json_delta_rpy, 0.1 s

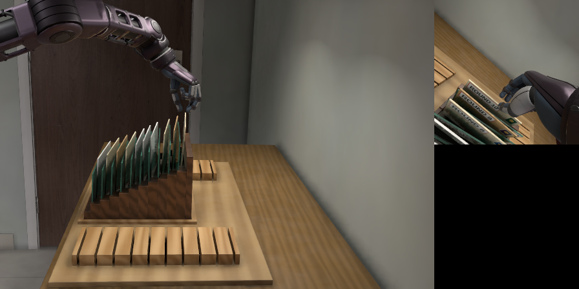R 617 43 265, 0 1 -100, 100 -1 0, 8, tips 12 29 104, 20 50 105, 5 50 105, -9 33 56, -18 33 50. Base. Camera 574 -1237 521, 10 96 -26, 100 -9 4

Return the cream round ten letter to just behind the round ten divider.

{"arm": {"position": {"x": -10.5, "y": -2.0, "z": 17.0}, "grip": 0.40, "thumb": {"thumb_x": 0.0, "thumb_y": -9.0, "thumb_z": 0.0}, "index": {"index_x": 0.0, "index_y": 10.0, "index_z": 0.0}, "middle": {"middle_x": 0.0, "middle_y": 10.0, "middle_z": 0.0}}}
